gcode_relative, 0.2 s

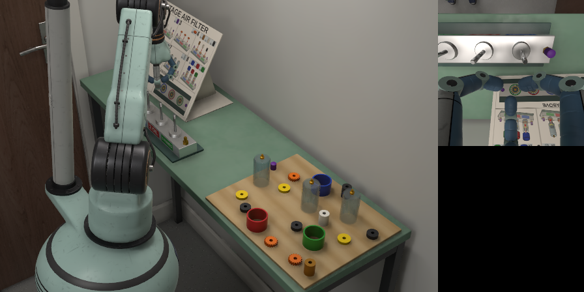R 327 468 989, 0 0 -100, 50 87 0, 24, tips 0 -20 133, 17 10 132, -17 10 132. Base. Camera -465 -1045 1991, 45 67 -59, 83 -56 -1

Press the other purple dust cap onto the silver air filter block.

G91 G1 X15.0 Y-45.2 Z1.7 A0.0 B0.0 C0.0 S23.5
